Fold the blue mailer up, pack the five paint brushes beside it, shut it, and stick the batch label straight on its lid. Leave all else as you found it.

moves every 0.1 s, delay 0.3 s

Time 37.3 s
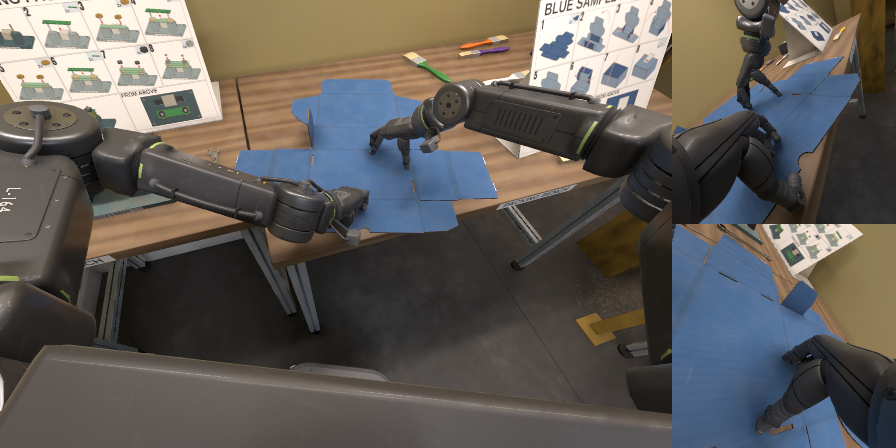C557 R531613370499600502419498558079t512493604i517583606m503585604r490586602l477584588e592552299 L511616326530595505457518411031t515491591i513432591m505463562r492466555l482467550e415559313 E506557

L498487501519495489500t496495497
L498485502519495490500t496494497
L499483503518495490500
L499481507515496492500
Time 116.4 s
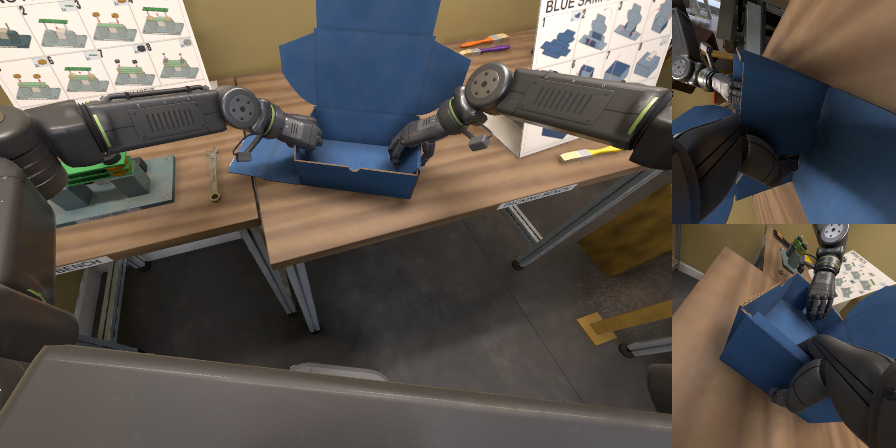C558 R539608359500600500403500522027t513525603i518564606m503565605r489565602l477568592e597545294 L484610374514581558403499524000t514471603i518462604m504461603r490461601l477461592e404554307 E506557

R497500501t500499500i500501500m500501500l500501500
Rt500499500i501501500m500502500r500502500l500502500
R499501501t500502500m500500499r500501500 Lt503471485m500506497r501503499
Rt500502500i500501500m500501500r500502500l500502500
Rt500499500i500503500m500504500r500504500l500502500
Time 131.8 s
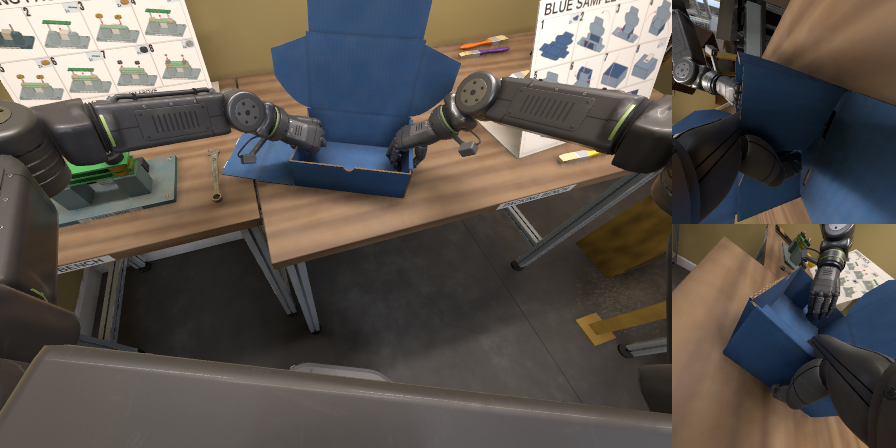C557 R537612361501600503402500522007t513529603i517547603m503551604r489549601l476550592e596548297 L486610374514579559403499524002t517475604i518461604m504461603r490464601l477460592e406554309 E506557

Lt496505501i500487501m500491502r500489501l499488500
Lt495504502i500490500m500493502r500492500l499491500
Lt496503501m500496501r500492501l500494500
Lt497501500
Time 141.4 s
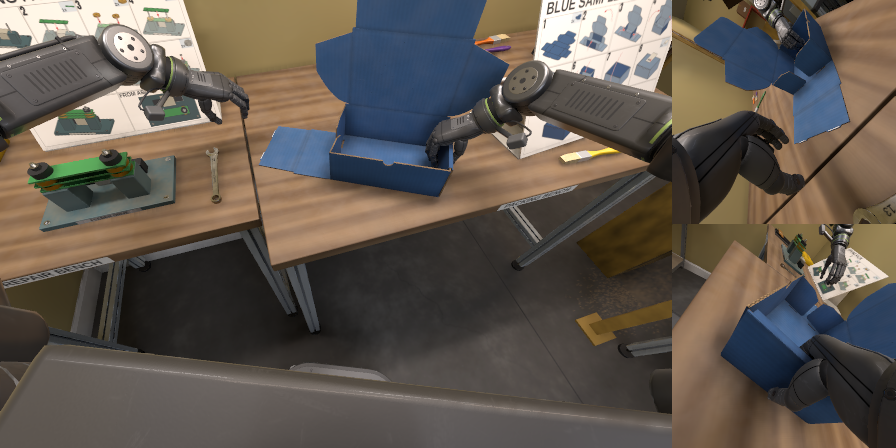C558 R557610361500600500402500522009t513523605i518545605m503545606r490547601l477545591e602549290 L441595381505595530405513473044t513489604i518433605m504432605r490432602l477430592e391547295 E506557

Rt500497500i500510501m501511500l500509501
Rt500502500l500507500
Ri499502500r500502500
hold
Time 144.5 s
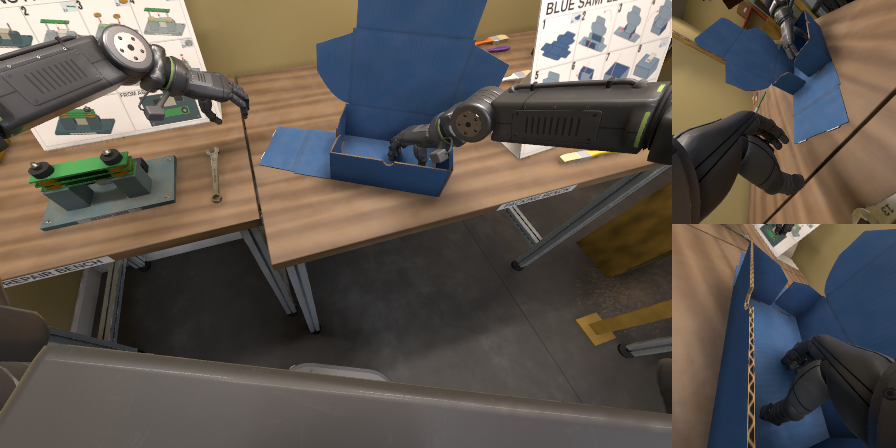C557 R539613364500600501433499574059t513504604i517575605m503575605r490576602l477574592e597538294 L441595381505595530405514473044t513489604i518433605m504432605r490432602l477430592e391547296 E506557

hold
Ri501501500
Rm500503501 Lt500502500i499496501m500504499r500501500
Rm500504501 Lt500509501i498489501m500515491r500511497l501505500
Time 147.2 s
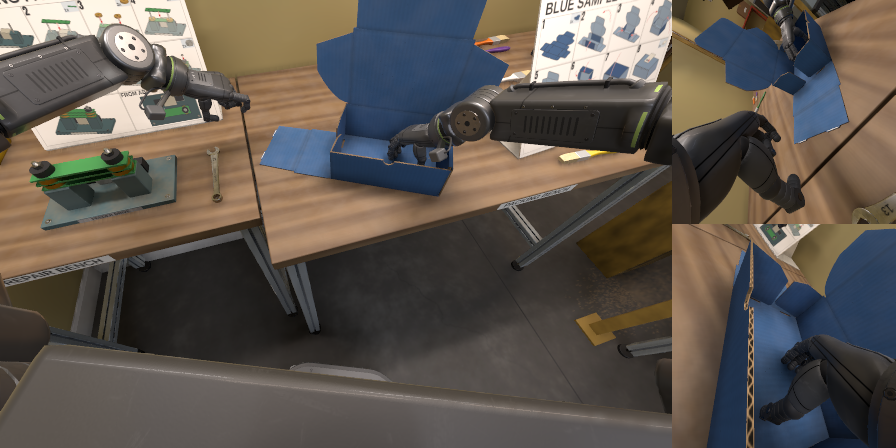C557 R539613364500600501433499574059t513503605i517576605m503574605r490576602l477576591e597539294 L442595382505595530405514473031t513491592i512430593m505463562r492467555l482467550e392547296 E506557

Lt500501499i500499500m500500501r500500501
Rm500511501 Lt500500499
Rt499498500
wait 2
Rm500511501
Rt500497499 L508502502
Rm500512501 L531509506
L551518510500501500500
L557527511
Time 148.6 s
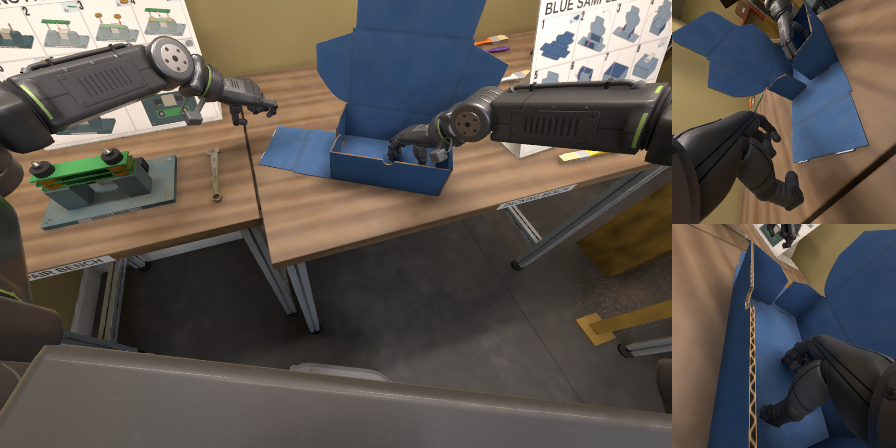C557 R539613364500600502433499574059t513503604i517576605m504575605r490576602l477576591e597539294 L458603385505595530404513474028t513489590i513432591m505463563r492466556l483467550e400550304 E506557

Rm499513501 L501525500
L504513499
L507506499
L509502498
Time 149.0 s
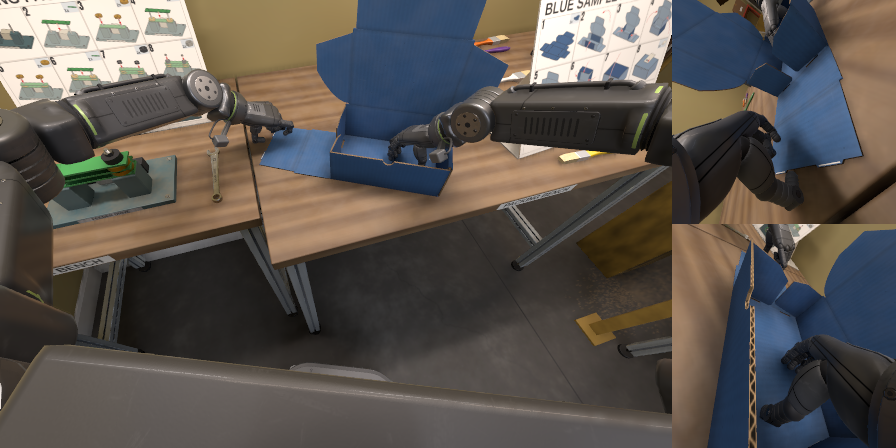C557 R539613364500600501433499574059t513503604i517576605m503575605r490576602l477576591e597539294 L462615386505595530404514474028t513489590i513432591m505463563r492466556l483467550e404556307 E506557

Rt500496500 L509502499t501501500
Rm500512501
Rt500495499 L504502500
Rt500494499m500511501 Lt502500500
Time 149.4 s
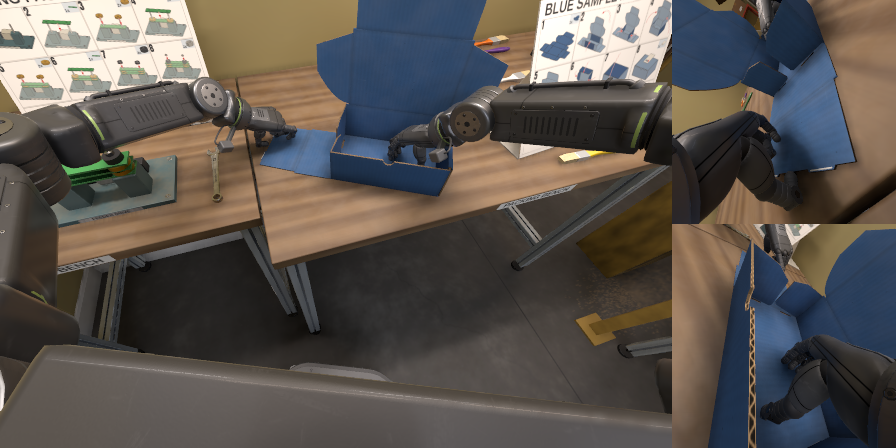C557 R539613364500600501433500574059t512504605i517576605m503576605r490576602l477576591e597539295 L464616386505595530404513474029t512489590i513432591m505463563r492466556l483467550e405556307 E506557

Rt500502500i500497500m500501501
Rt501508500i500495500m500498500 Lt503499500
Rt501507500i500496500
Rt500505500i500498500 L503503500
Rt500504500i500499500 L504503500t503499500
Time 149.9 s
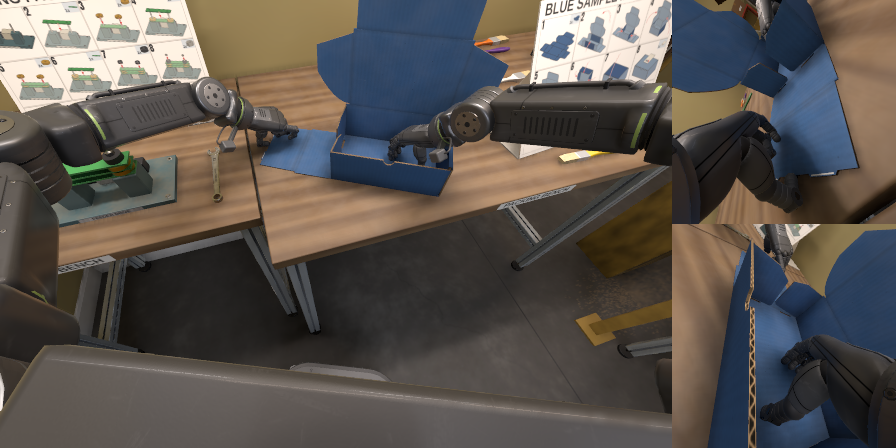C557 R539613364500600501433499574059t512503604i517574605m503575605r490576602l477576591e597539295 L464616386505595530404513474030t512490591i513432591m505463563r492466556l483467550e405556307 E506557

Ri500500501m501500501
Rt501503501
Rt501502501
L504503500t503498499
hold
Lt504497499
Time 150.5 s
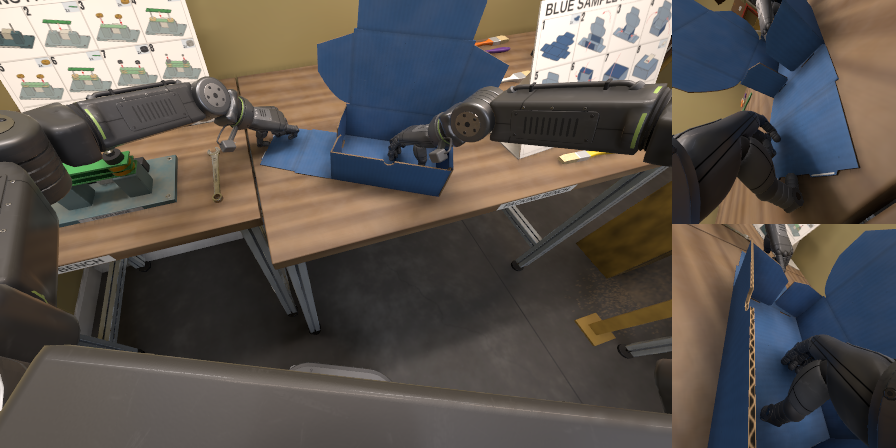C557 R539613364500600501433499574059t512503604i517574605m503575605r490576602l477576591e598539295 L464616386505595530404513474030t512490591i513432591m505463563r492466556l483467550e405556307 E506557

Rt501505500i500499500 L504502499500501498500
Rm500499500 L503499499502502494500
L503495498503503490500
Rt501504500 L503491498504504487500
Ri501500500m500500501 L503488498505504485500
Rt501503500i501501500 L503486498505505484500t504496498
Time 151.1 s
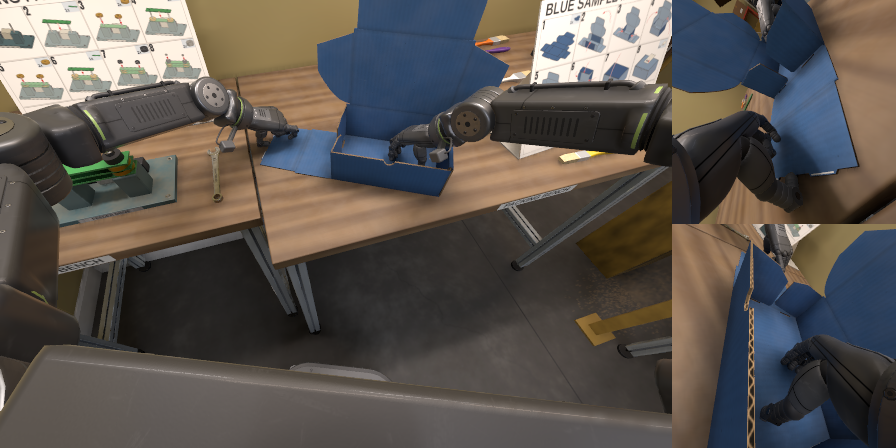C557 R539613364500600501433499574059t512503604i517574606m503575605r490576602l477576591e598539294 L464616385507595531404515475029t512490591i513432591m505463563r492466556l483467550e405557307 E506557

L504485497505505484500
L506483497504504486500t504496498
Rt501502500 L509481497503503488500
Rm500501500 L513479496502502491500t504496498
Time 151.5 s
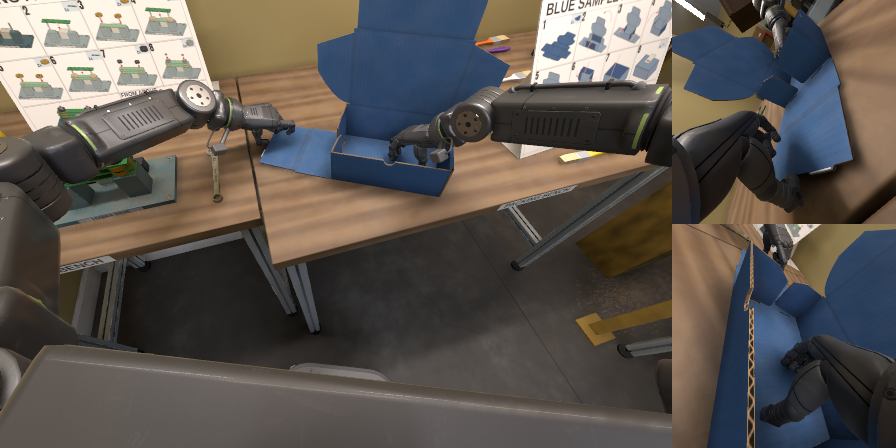C557 R539613364500600501433499574059t512502604i517574605m503575605r490576602l477576591e598539294 L465612385524591535407532481030t513490591i513432591m505463563r492466556l483467550e401563303 E506557

L517478496t503498498
L523478495500500499500
L529480495499499503500t503499499
L534484495497498507500
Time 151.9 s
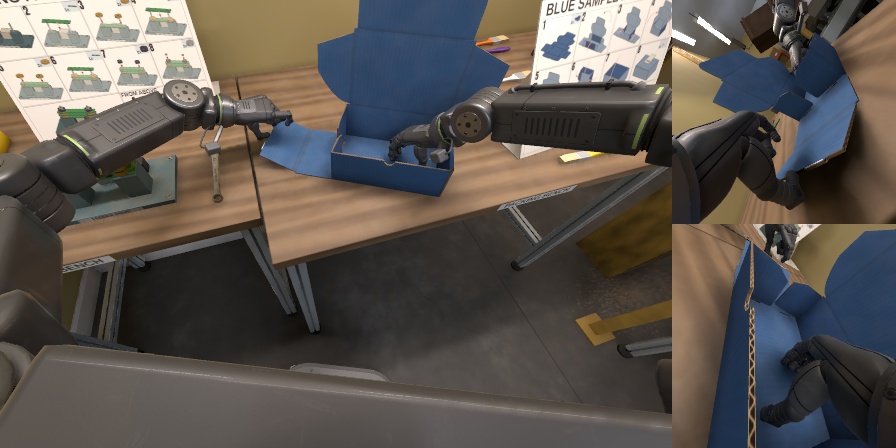C557 R539613364500600501433499574059t512503604i517574605m503575605r490576602l477576591e598539294 L466606384538585537412545486028t514488590i513432591m505463563r492466556l483467550e400566301 E506557

Rt501501501 L538489495496497511500t504501500
Rm500500501 L538487495496496514500t502502500
L537483494496495516500
L538481493496495515500t500502500e527452518
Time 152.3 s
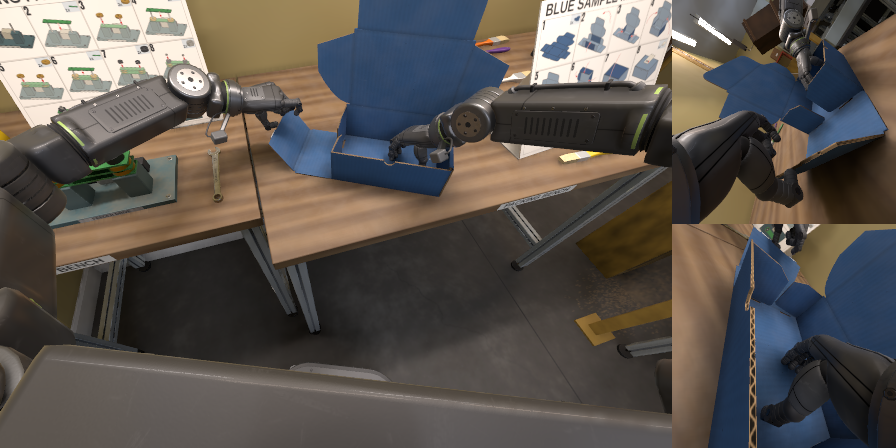C557 R539613364500600501433499574059t512503604i517575605m503576604r490576602l477576591e598539294 L475598382534587536410542485026t515486590i513432591m505463563r492466556l483467550e401559304 E506557

Ri500501500 L540481493496496513500t499501500e532454517
L543484493496497511500e535461515
L545488492497497508500e536467513
L547494492498497505500t504495498r500501499e537475512
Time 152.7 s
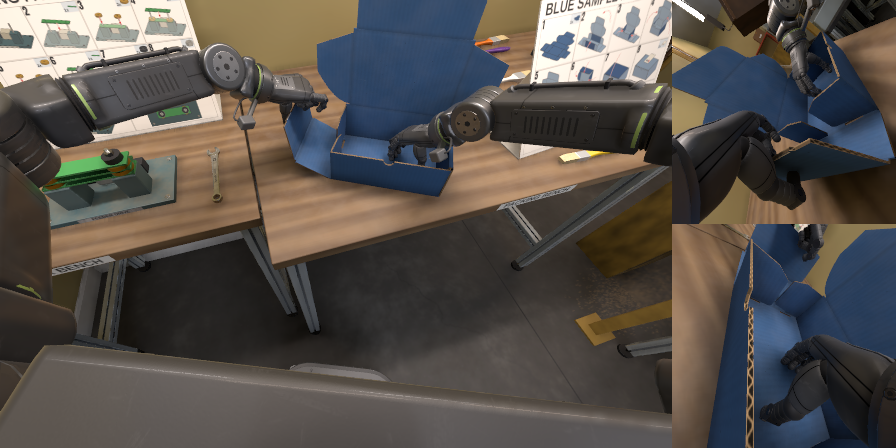C557 R539613364500600501433499574059t512503604i517574605m503575605r490576602l477576591e598539294 L485593380518592534406527479029t514490591i513432591m505463563r492466556l483467550e407548309 E506557

L548500492498498503500e537482511
L549506492t508490497r500502497e536489510
L547509492t506493497r500501499e536492509
L544511491
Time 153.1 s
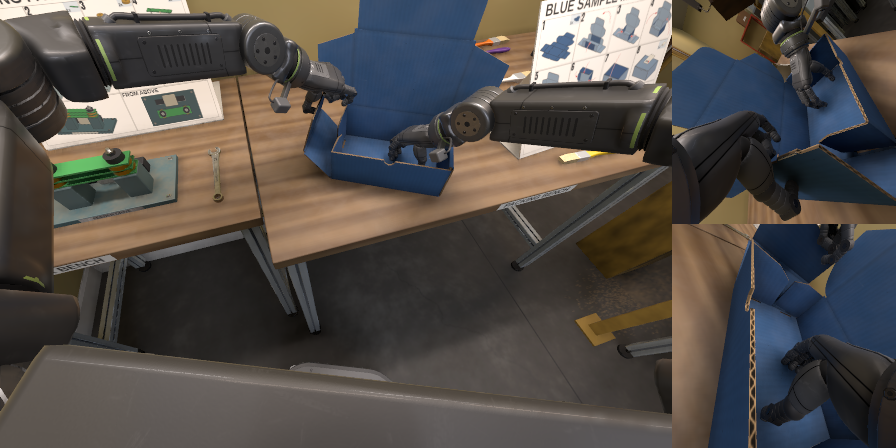C557 R539613365500600501433500574059t512503604i517574605m503575605r490576602l477576591e598539295 L499588378506595531404514475036t508496592i513432591m505463563r492465558l483467550e419535314 E506557

L538514491
L525511494t500501499
Lt499502500
L504502500
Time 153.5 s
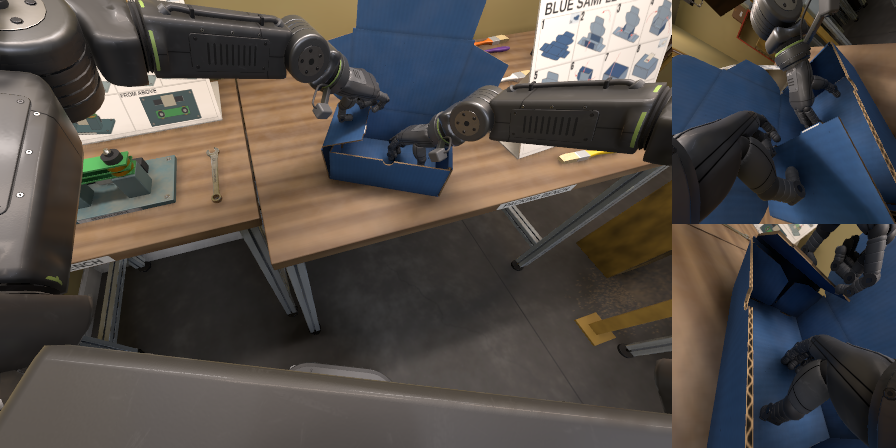C557 R539613364500600501433500574059t513503605i518575605m503575605r490576602l477576591e597539294 L516591374505595530404513474024t516485589i513432591m505463563r492467555l483467550e434531317 E506557

Lt499503500
Lt499504500
Lt498505500
L498499501t498505500
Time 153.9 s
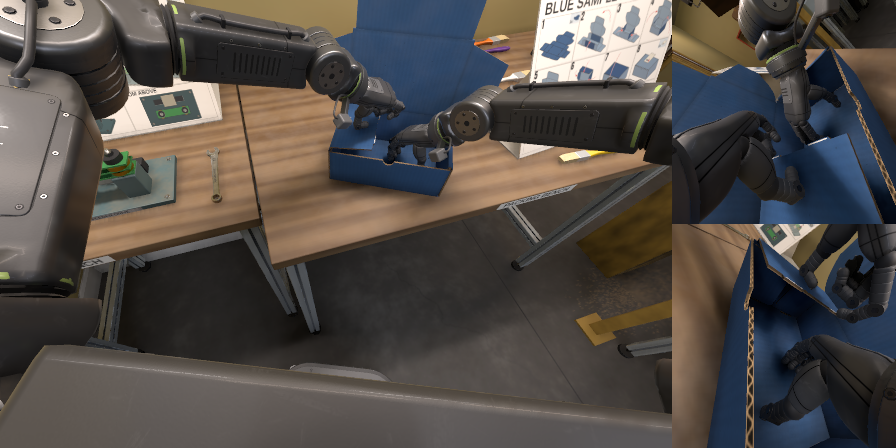C557 R539613364500600501433500574059t513503605i517575605m503575605r490576602l477576591e597539294 L520592373505595530404513474025t515485589i513432591m505463563r492467555l483467550e436531317 E506557

L489488503t498504500
L477475506
L465472508
L457477510e466499491
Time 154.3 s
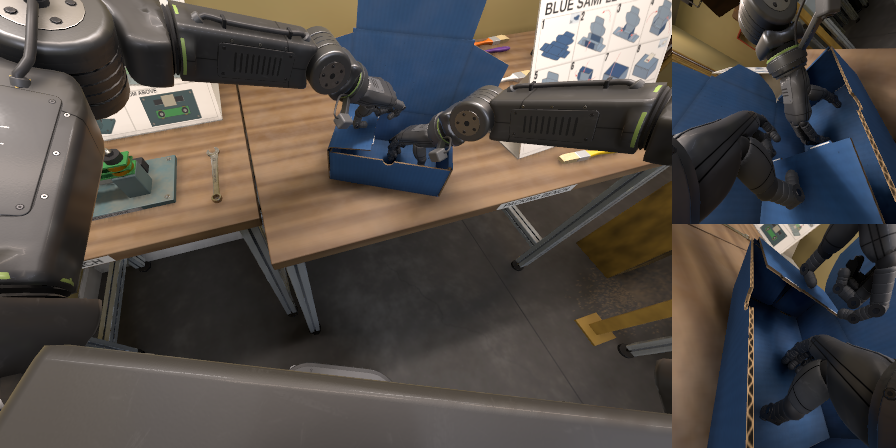C557 R539613364500600501433500574059t513503605i517575605m503576605r490576602l477576591e597539294 L520592373505595530404513474029t513489590i513432591m505463563r492467555l483467550e435531317 E506557

L453485511
L452491512
L451500512t501500499
L451507512
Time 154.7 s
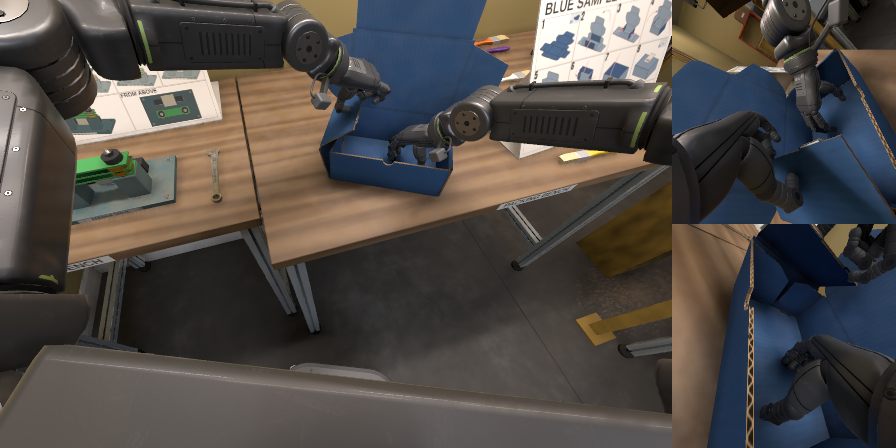C557 R539613364500600501433500574059t512503605i517575605m503575605r490576602l477576591e597539294 L508583375505595530404514474030t512490591i513432591m505463563r492467555l483467550e424530314 E506557

L451514511t501499500e472517490
L453518511e475518490
L454520510500501500500e477520490
L453517508499504499500e477522488
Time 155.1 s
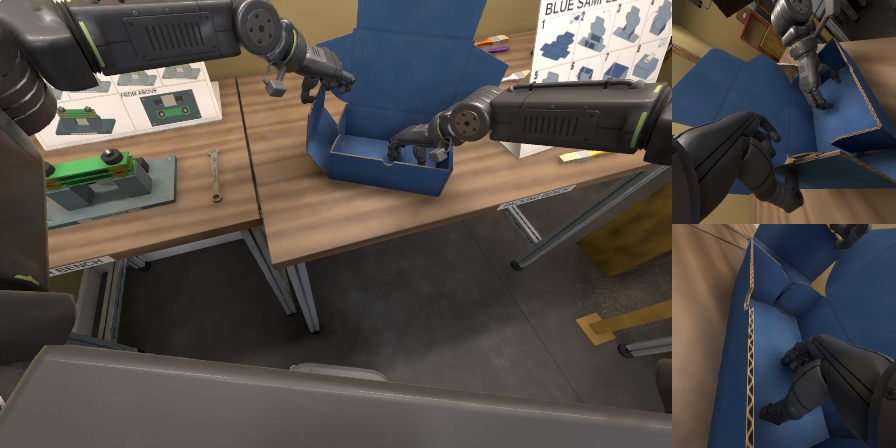C557 R539613364500600501433500574059t512503605i517575605m503575605r490576602l477576591e597539294 L491583379506595530404514474030t513490591i513432591m505463563r492467555l483467550e413536311 E506557

L449500504498509497500e477520487
L444483500497514494500e478516486
L442471498497518492500e484510489
L445468497497519492500
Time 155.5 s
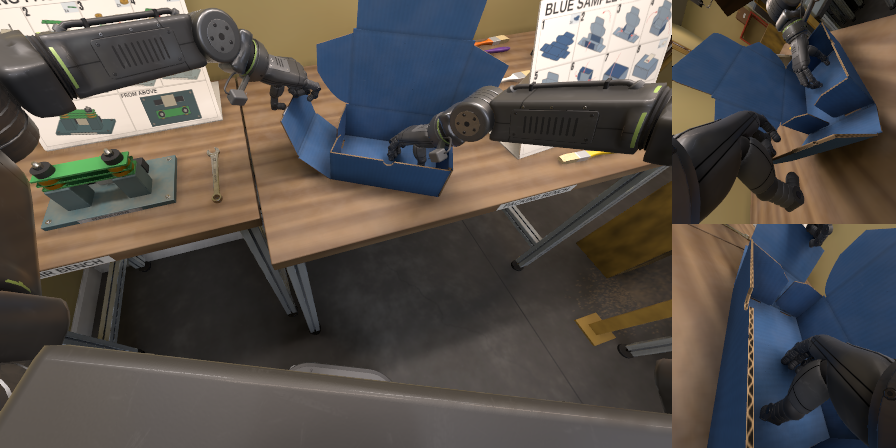C557 R539613364500600501433500574059t512503605i517575605m503575605r490576602l477576591e597539294 L474589382507595530404514477029t513489591i513432591m505463563r492467555l483467550e404543307 E506557

L462477497497514494500
L481487498498508497500
hold
hold
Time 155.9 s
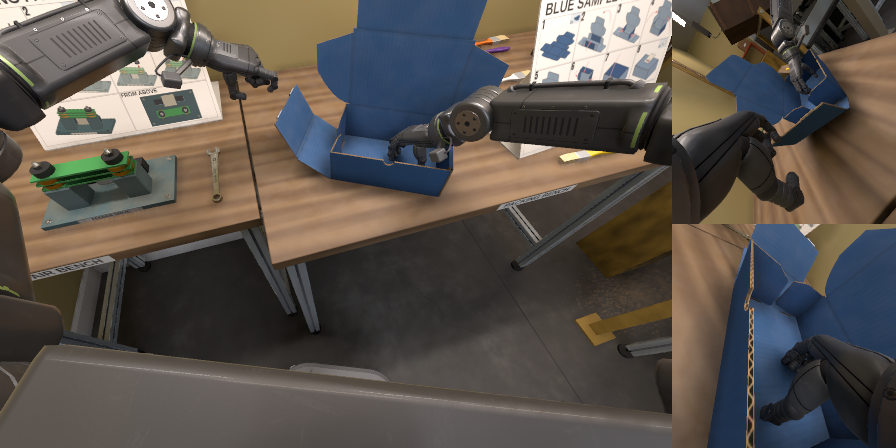C557 R539613364500600501433500574059t512503605i517574605m503575605r490576602l477576591e597539294 L457581382519595525403521493029t513489591i513432591m505463563r492467555l483467550e400545304 E506557

L502500501
hold
hold
Lt500500501i500500502
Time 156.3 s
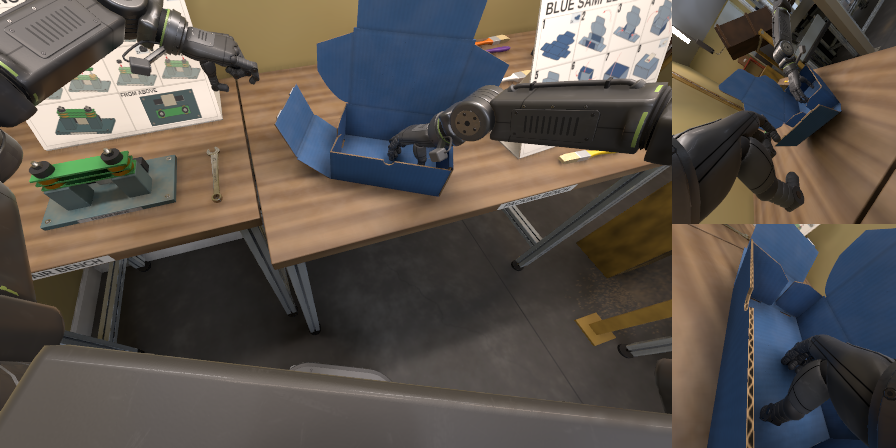C557 R539613364500600501433500574059t512503605i517574605m503575605r490576602l477576591e597539294 L452578381524595522403524500029t513489591i513432591m505463563r492467555l483467550e400545304 E506557

Lt501503506i500495508m499500509r500500502l500501501
Lt501510512i502484512m499491527r499498522l501502512
Lt499517512i502484511m498467540r498477543l499493531
Lt500517507i504484504m499450532r496453543l496466539
Lt501511501i504497501m499456515r499446525l493448525
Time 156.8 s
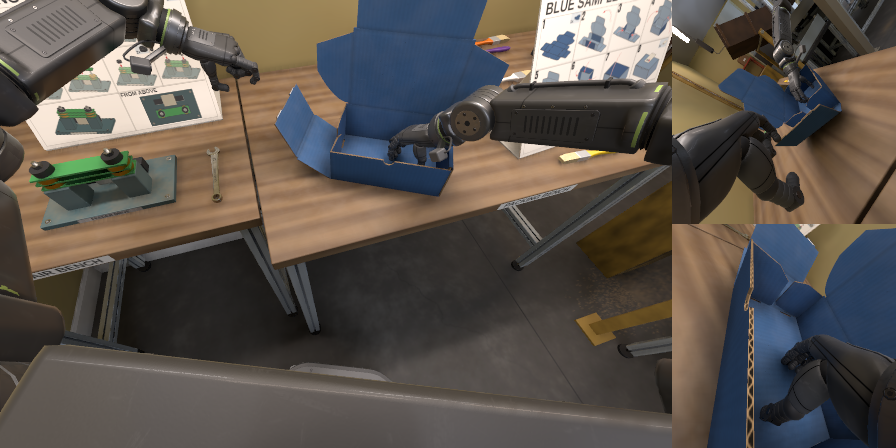C557 R539613364500600501433500574059t512503605i517574605m503575605r490576602l477576591e597539294 L452578381523595522403524500030t513490592i513430594m505464565r492467556l482467550e400545304 E506557

Lt500504499i503498500m500475502l495455507
Lt499502499m500491499l498476496
Lm500497500r500494499l500491496
L501502500t499496501i500505501m500502500r500499499l500501500
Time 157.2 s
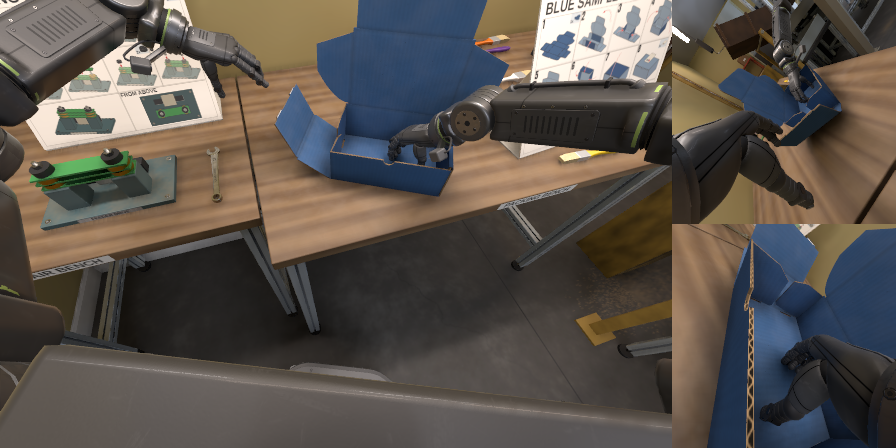C557 R539613364500600501433500574059t512503605i517574605m503575605r490576602l477576591e597539294 L452578381523595522403524500081t514509604i517412604m503416606r489420604l478430592e400545304 E506557

L495516504500501498500t499493501m500505500r500504499
L489536509500503495500i500505501
L490554510500505491500t500497500m500501500r500505500
L497561507500507489500t500493501i500504500m500502500r500503500
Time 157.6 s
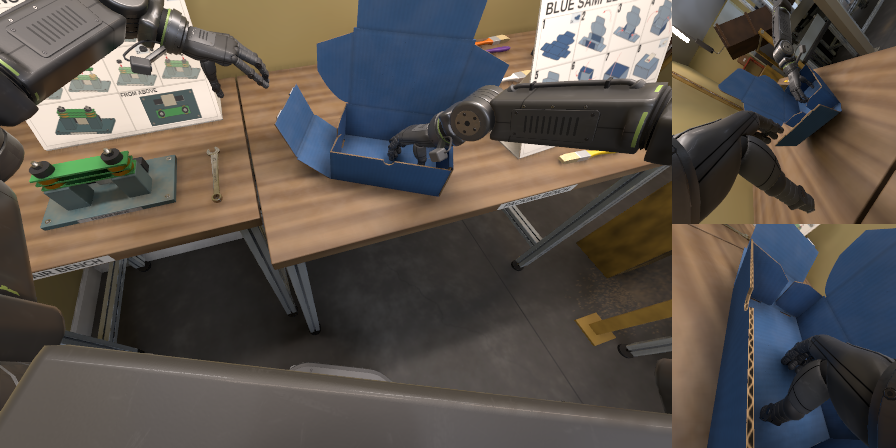C557 R539613364500600501433500574059t512503605i517574605m503575605r490576602l477576591e597539294 L452578381523595522403524500081t513509603i518412605m503411605r490411603l477417589e400545304 E506557

L513545500501506490500t501500500i500502500m500503500e514528507
L529521495501504493500t500501500e508516505
L541497492500503496500t500503500e503506500
L548484491499503497500e505501503
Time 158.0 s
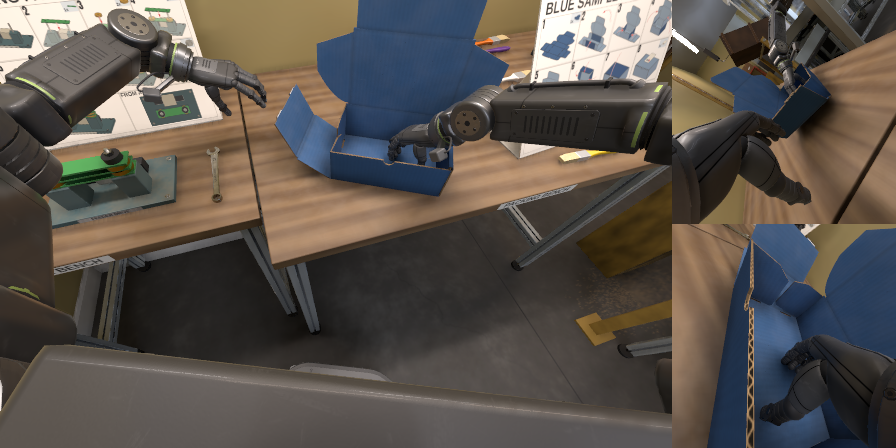C557 R539613364500600501433500574059t512503605i517574605m503575605r490576602l477576591e597539294 L450593384533592520406533505073t512502604i518417606m503415605r490417602l477421590e404555307 E506557

L550477491498504496500e508497504
L551474491497504496500e512498507
L551477490497504497500e514499508
L553482490496504498500
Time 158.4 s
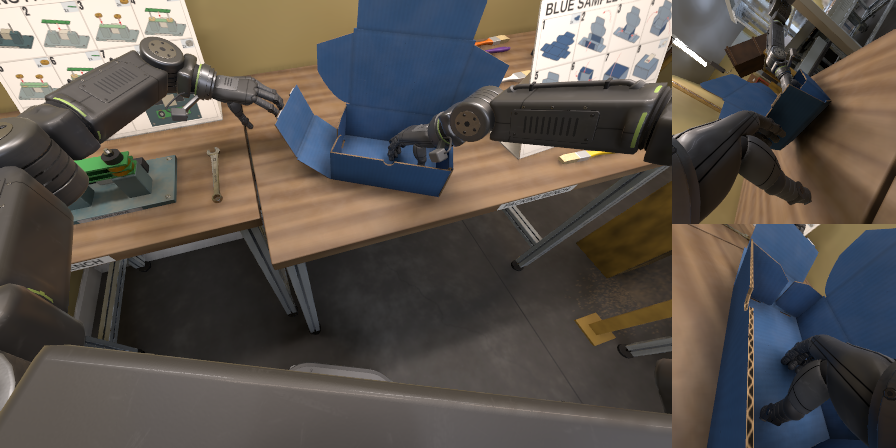C557 R539613364500600501433500574059t512503605i517574605m503575605r490576602l477576591e597539294 L464595381541590518409540510072t513503605i518419605m503418605r490418602l477421590e407559308 E506557

L554489490496504499500
L555494490496504501500
L552501490496504503500
L548508491496504505500t500499500i500501500m500502500r500502500l500499500e530497512
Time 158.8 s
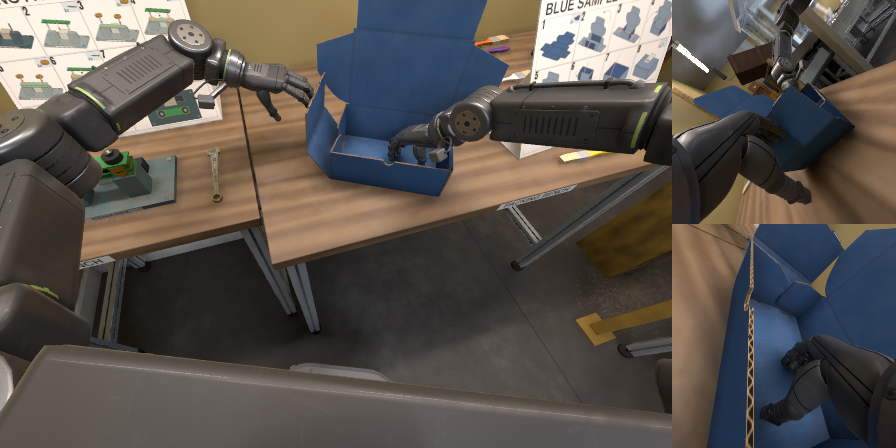C557 R539613364500600501433500574059t512503605i517574605m503575605r490576602l477576591e597539294 L479588378544589513410543512072t513503605i518419605m503419605r490418602l477420590e411558310 E506557

L540515493496504509500t500498500m500501500e533495513
L531521495496505514500t500489501i500505500m500504500r500506500l500502501e536493512
L523523497497505520500t501478500i500511501m500506500e538488511
L516525499498504524500t502465496i500518500m500511499
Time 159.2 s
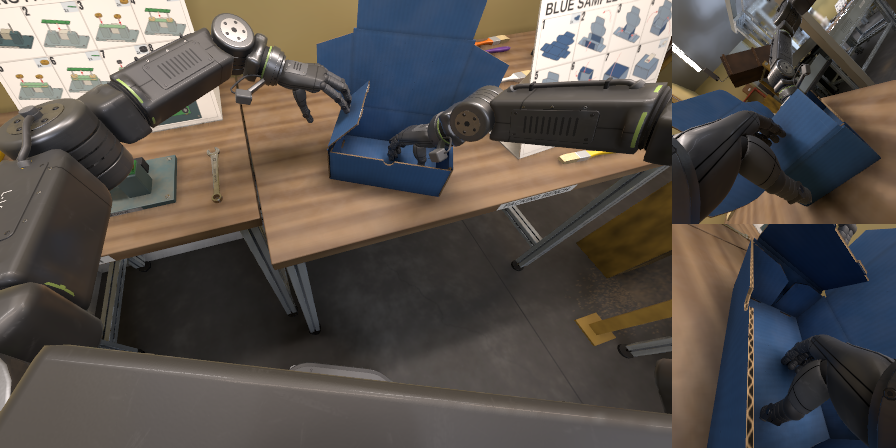C557 R539613364500600501433500574059t512503605i517574605m503575605r490576602l477576591e597539294 L497588374542591506410541514071t513503605i518419606m503419605r490418602l477420590e420558315 E506557

L511525500499503525500t502466493i500519499m500512499
L509527500500502524500t499511499i500496499m500499500
L509522500500502518500t500515499i500490499
Lt500517499i500486499m500493501
